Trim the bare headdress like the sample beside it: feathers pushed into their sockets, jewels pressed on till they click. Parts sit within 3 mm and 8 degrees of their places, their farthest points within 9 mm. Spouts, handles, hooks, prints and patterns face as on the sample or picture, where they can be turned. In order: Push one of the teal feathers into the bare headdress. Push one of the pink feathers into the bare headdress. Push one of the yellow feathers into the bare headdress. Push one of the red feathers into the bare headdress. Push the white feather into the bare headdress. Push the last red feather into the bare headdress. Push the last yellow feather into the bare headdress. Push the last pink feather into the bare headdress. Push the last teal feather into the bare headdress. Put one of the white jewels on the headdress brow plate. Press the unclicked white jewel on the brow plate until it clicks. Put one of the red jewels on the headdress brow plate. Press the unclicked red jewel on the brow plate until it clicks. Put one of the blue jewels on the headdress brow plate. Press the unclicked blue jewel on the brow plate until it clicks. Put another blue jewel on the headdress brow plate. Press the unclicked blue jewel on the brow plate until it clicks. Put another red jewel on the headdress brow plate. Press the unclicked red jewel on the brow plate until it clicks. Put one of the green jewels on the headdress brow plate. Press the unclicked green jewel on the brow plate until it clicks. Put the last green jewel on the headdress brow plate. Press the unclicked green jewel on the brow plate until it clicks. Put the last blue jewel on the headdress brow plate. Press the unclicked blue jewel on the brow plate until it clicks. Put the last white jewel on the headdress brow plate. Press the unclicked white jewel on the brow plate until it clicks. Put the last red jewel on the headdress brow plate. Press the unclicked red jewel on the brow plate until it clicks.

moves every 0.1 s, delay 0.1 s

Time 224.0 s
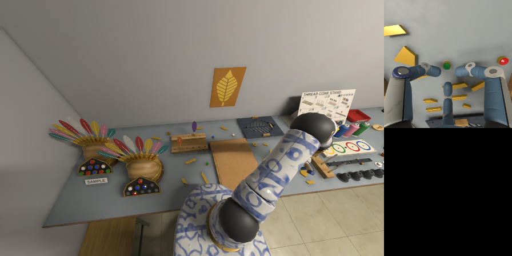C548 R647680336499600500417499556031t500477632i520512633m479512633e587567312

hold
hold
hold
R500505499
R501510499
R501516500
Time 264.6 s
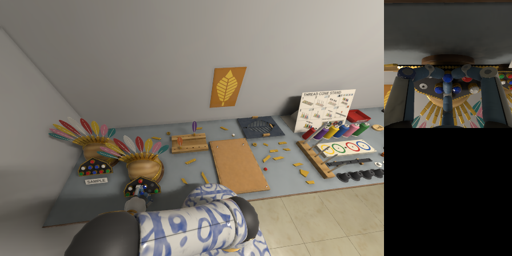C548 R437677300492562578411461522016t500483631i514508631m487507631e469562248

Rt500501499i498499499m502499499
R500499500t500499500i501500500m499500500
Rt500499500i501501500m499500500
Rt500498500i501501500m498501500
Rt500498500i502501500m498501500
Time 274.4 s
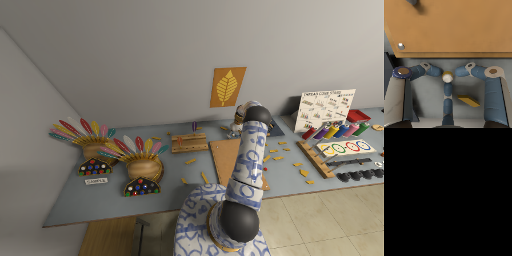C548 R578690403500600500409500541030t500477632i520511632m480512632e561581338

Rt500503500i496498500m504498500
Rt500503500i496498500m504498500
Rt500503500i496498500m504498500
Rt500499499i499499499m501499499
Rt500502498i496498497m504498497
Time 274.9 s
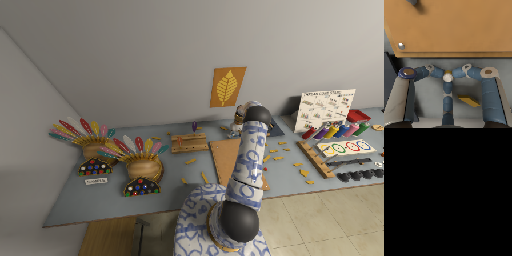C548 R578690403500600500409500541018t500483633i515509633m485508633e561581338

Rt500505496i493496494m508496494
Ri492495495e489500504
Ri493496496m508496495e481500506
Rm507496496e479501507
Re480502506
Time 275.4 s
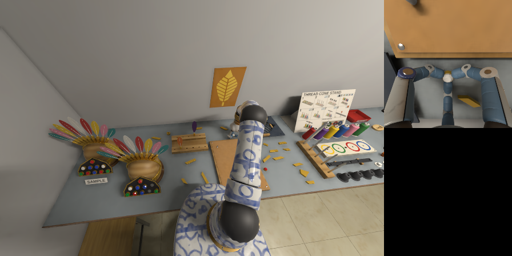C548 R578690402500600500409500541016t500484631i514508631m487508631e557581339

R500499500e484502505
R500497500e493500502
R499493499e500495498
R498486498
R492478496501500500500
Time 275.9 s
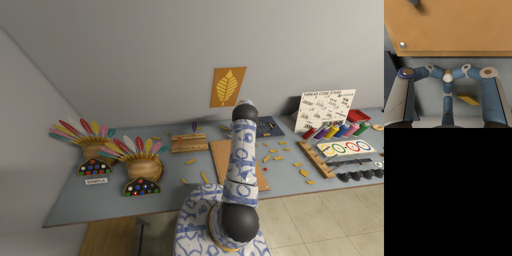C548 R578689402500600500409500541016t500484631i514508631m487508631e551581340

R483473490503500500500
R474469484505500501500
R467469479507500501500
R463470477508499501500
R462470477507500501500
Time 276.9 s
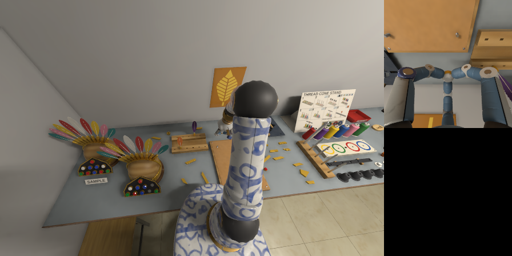C548 R546658383498597524409488539016t500484631i514508631m487507631e535542309

R461471477508500502500
R462471477507499501500
R462470477507499501500
R462470477507500502500
R462471477507500502500
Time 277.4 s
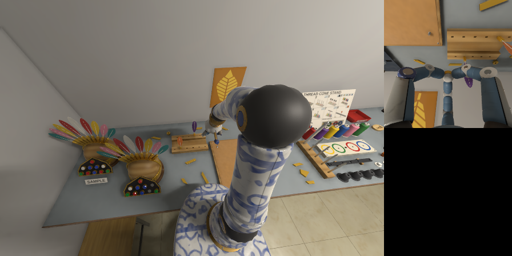C548 R525641371496592539409481537016t500484631i514508631m487507631e531531284

R462471477507500501500
R460470476508500501500
R461471476508500501500
R462471477507500502500
R462471478507501502500
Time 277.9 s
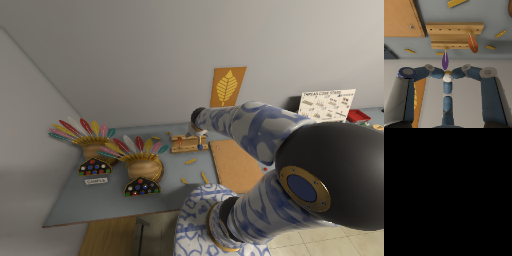C548 R503624358495585553409474533016t500484631i514508631m487507631e536528262

R461471478508501501500e508501482
R461471477508500501500
R462472477507499502500
R462472477507500502500
R463476477507500501500
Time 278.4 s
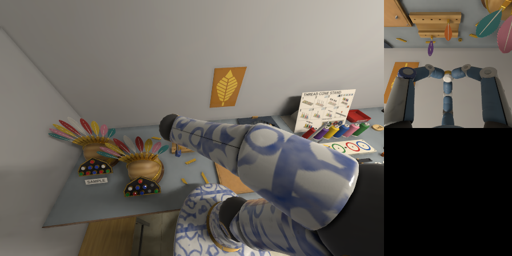C548 R482608345493576565410468529016t500484631i514508631m487507631e540529252

R466486476507500501500
R474504475505500501500
R480521475504499501500
R485535474
R488543473501500500500
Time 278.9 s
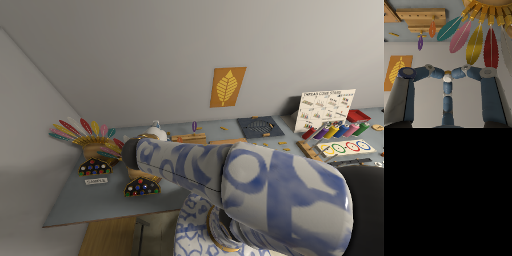C548 R465605332492567573410463525016t500484631i514508631m487507631e536529252

R489545473501500501500
R488546473501500501500
R488546473501500501500i493495495m506495496
R488546473501500501500e450513541
R489545473
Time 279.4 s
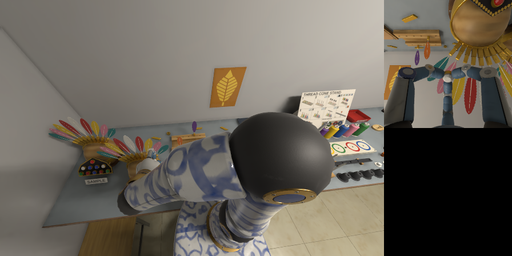C548 R459630317492565576410462523016t500484631i514508631m486507631e520530271

R489546472501500500500
R489546473501500500500
R489544474501500500500
R491540478501500501500
R493533485
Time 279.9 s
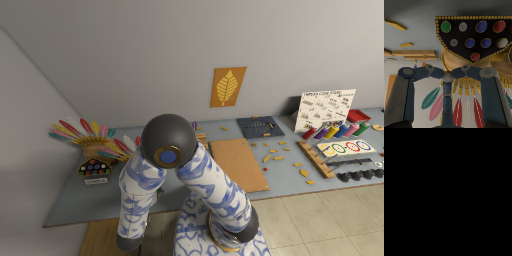C548 R453654302492562578410461522016t500483632i514507631m486507631e487546284

R496521494500500500500
R498511499
R499504500
R500501500
hold
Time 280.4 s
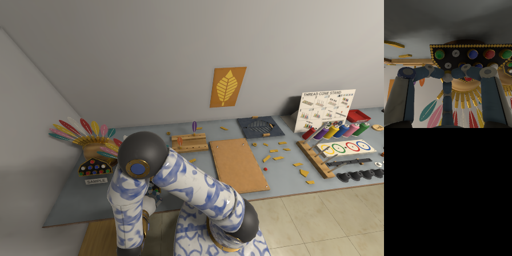C548 R450665298492562578411461522016t500483632i514507631m486507631e475556284

hold
R500502505
R499505509t500505497i493496496m507497497
R499508513
R498510515
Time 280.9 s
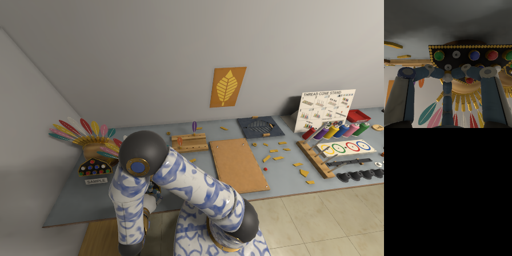C548 R450667301492562578411461522016t500483631i514507631m486507632e475557285

R499509513
R499506509
R499503505
R500502503
hold
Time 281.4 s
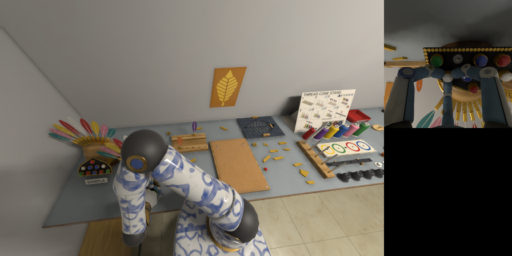C548 R449671306492562578411461522016t500484631i514508631m486507632e474559289

hold
R500500500t500503499i495497497m505497497
Rt500501500i498499499m502499499
Rt500499500i501500500m499500500
Rt500499500i501501500m499501500
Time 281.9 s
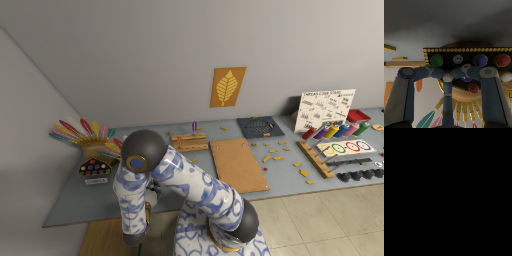C548 R449671306492562578411461522017t500483631i515508632m486508632e474559289

R501500500t500498500i501501500m498501500
R501501499t500497500i502501500m498501500
hold
Rt500499500
R500498497
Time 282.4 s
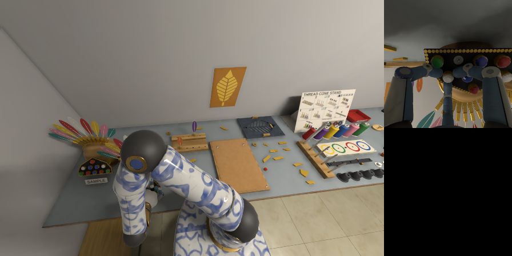C548 R450671306492562578411461522023t500480631i517509632m484509632e474560288

R501495494i501501500m498501500
R501494493t500499500
R501494493t500499501i501501501
R501496496m499501500
hold
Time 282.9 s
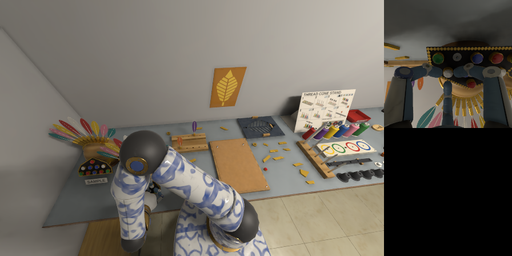C548 R450668302492562578411461522026t500479632i518510632m482510632e474558287

hold
Rt500503500i497499500m502499500
R500501500t500505500i495498500m504498500
Rm504498500
Rt500504500i496497500m504498500
Rt500503500i496497500m504498500
Rt500504500i497498500m504498500
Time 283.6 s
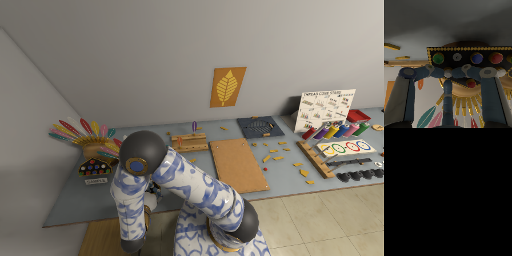C548 R450669302492562578411461522017t500484632i514508633m485508632e474558286

Rt500506496i491495493m509495494
Rt500501500i499500500m501499500
Rt500505497i492496495m507496495
Rt500498502i503502503m497502503
R499500501
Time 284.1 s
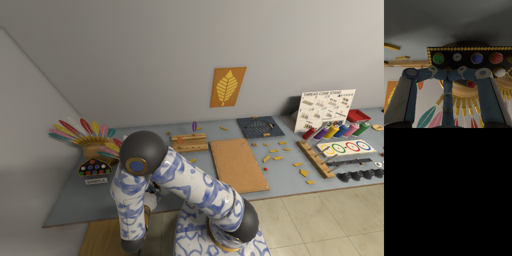C548 R450669302492562578411461522002t500490630i507504630m492504630e474558286

R499502503m497502503
R500504505
R500505507
R500507510
R499508513t500500501
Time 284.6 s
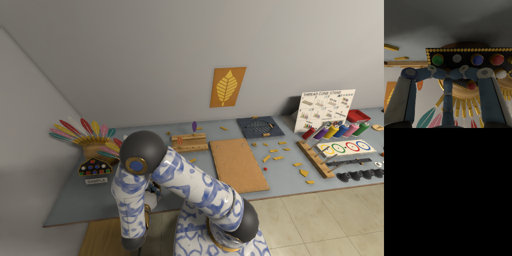C548 R449670304492562578411461522008t500487632i511506632m491505630e474559288

R499510514500500500500t500502500i497498499m501499501
Rt500502500i496497499m502499501
hold
R499504507
R500501502
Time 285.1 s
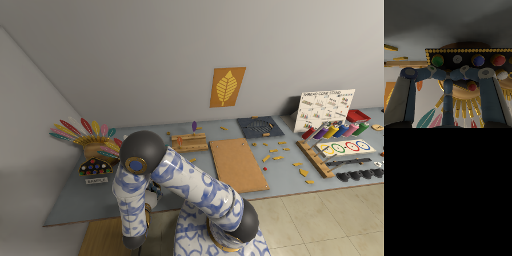C548 R449670305491561578411460521008t500487630i511507630m490506628e473559289

R500500502
hold
Ri496497498
Rt500503499
R500501503t500502499i497498498
R501498500t500501500i499499500m501500500
R501495496t500499500i501500500m499500500
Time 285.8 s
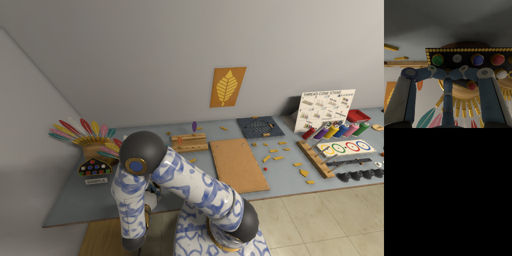C548 R450669303492562578411461522007t500488631i510506631m491505630e474559287

R503489492497499499500t500497501i502502501m498501500e511489501
R505483491494497498500t500492501i507504501m493504502
R507479498491495496500t500490501i510506501m489506502
R508480505488493495500
R508480510486492494500t500495500m494504501
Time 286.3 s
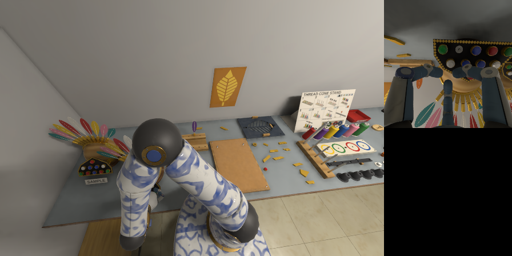C548 R452662301490570571408467520024t500479632i517510632m484509631e483550287

R509480511485492494500t500498500m497502501
R512482509485492494500
R514484507485491494500
R518487504485491494500
R521489501485492494500
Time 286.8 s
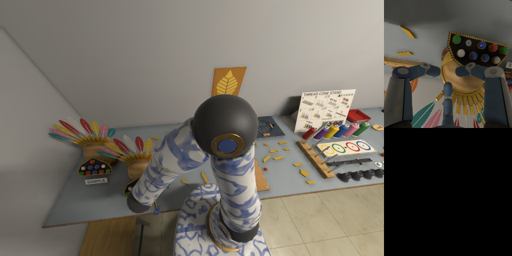C548 R459652304489588546402482512032t500476632i520512633m480512632e512534283

R522491499485492494500
R524491499485491493500
R527491500486491493500
R530490502486492494500
R536486507486493494500
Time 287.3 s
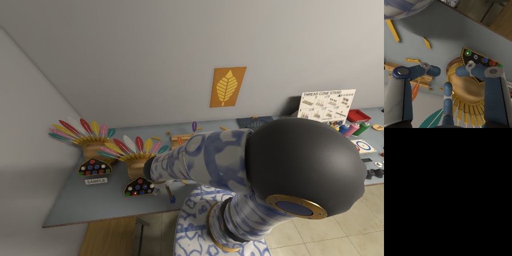C548 R472647304494598520400494500032t500476632i521512633m480512632e526529266

R541483512487493495500
R544483516490494496500
R545485520493496496500
R545488525495498497500
R544491529
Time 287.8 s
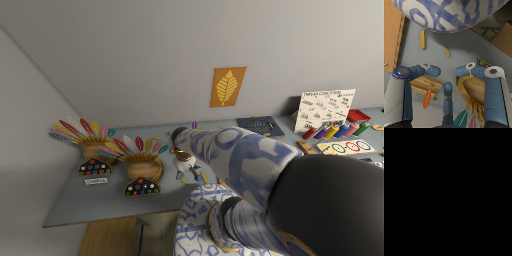C548 R494639312498600501401499490032t500476632i521512633m480512632e530529255

R545494530
R545496528
R546499527
R548503526
R549506524
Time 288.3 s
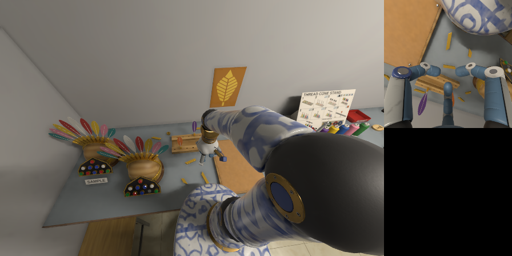C548 R519636329498600500401498490032t500476632i521512633m480512632e531528260

R549508521
R549509518
R551511516
R551513513
R551515510499500498500
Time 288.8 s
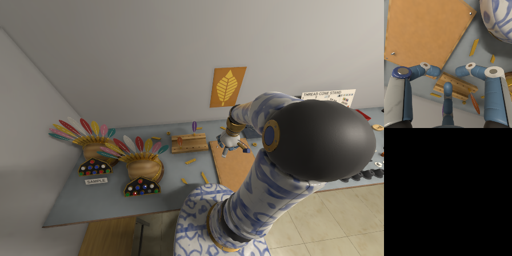C548 R546641340498600501401498490032t500476633i521512633m480512632e536529273

R552517506
R551518504e521507523
R551519502
R550521500
R548524497
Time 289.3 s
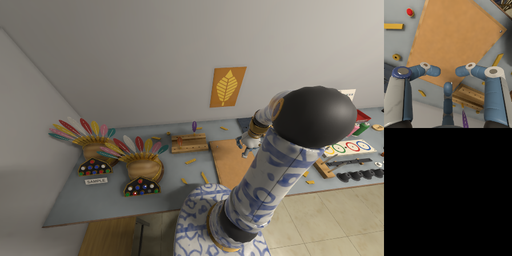C548 R574650343499600500401499490032t500476633i521512633m480512632e546532287

R545527494
R544530490
R542532488
R542532487
R541532488
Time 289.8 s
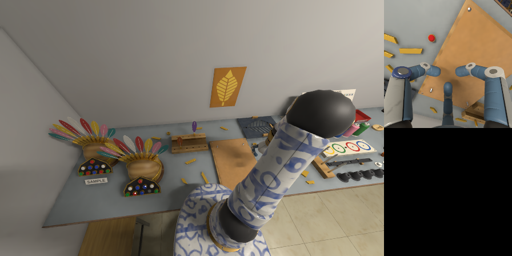C548 R598665339499600500400499490032t500476633i521512633m480512632e562540297

R536531489
R529528491
R518522494
R508514497500499499500
R502506499
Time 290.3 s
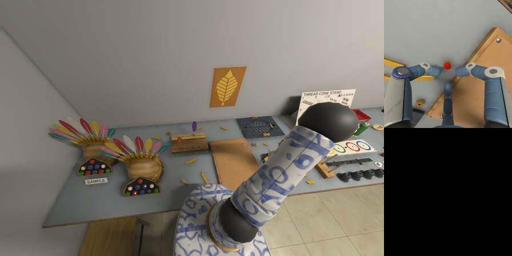C548 R614680334499600500401499490032t500476633i521512633m480512632e577551302

hold
hold
R500500500
R500501500
R500505501
R501510501
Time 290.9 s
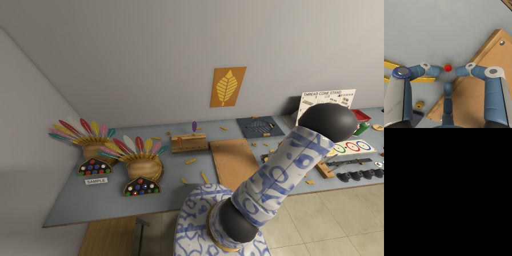C548 R614681334500600500401500489032t500476633i521512633m480512632e578552302

R501516501
R500519501
R500517501
R500512500
R500507500
